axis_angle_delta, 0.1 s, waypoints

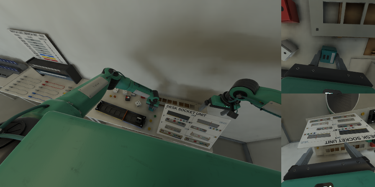R 449 -333 343, -1 0 -100, 0 100 0, 110. L 546 11 27, -1 0 -100, -17 -99 0, 47. Base. Head 14 55. Camera 126 15 857, 55 14 -82, 24 -97 0

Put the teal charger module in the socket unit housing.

right position: 0.0 0.0 0.0; rotation: -0.39 -0.90 -0.18 0.4
left position: 0.0 0.1 0.9; rotation: 0.00 -0.30 0.95 0.8; gripper: 3.7
base: 0.0 0.0 0.0
head: -0.3 -0.2
